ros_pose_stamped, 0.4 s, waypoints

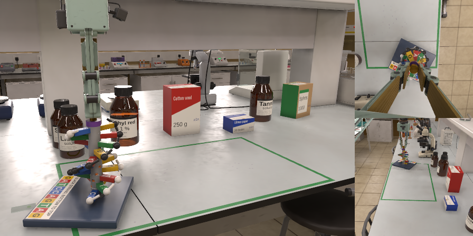R 961 -410 1144, 0 0 -100, 15 99 0, 26. Base. Camera 1090 321 1296, -41 -88 -24, -91 42 1
pose: {position: {x: 0.9609, y: -0.4097, z: 1.1440}, orientation: {x: 0.075, y: 0.997, z: 0.000, w: 0.000}}
gripper: {position: 0.0262}
base: {forward: 0.0000, left: 0.0000, turn_left: 0.000}

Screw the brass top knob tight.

gripper: {position: 0.0412}
base: {forward: -0.0001, left: 0.0000, turn_left: 0.000}
